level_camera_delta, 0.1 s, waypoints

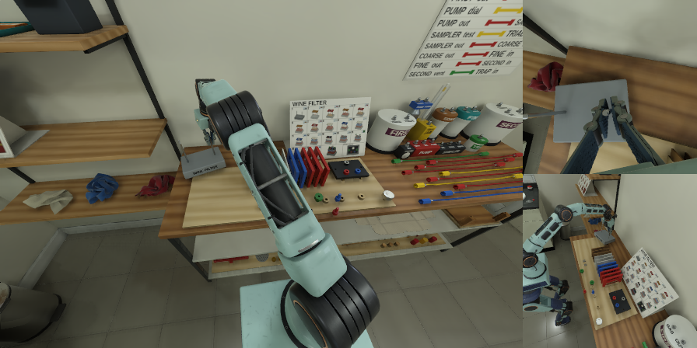R -246 504 695, -21 95 25, 83 3 56, 8. Base. Camera 639, 0 73 68, 100 0 0

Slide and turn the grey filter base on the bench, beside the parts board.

R501484492501500500492
